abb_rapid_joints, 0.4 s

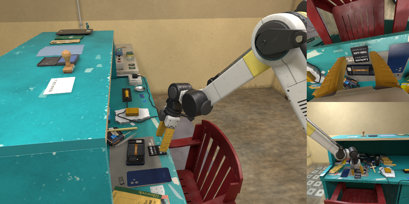R joints 67 43 137 11 78 -68, 323 -575 42, 25 -12 -96, 2 99 -12, 75. Torso joints 33. Camera 467 192 638, -13 -88 -46, -99 14 0
MoveAbsJ [67.3,42.9,137.2,11.1,78.1,-68.5], vmax, fine, tool0;
g_MoveTo 75.4;
Set_torso [33.4];

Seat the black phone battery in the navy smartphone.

MoveAbsJ [68.9,49.5,139.0,17.7,83.4,-70.5], vmax, fine, tool0;
g_MoveTo 75.2;
